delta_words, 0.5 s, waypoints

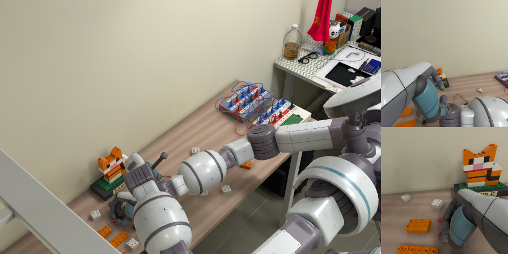R -310 1561 1150, -51 77 -39, -60 0 80, 0, tips 25 41 132, 27 69 135, 8 54 92. L -149 1283 1153, 39 82 43, 74 0 -67, 6, tips 24 -40 133, 26 -77 135, 9 -55 93. Camera 1560, -1 68 73, 100 1 0

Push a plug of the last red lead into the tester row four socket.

R left 1 down 2 away 1 tipaway 0 close 1t499506499i501495499m500500492 L left 1 open 1t500501500i500500500m500500500
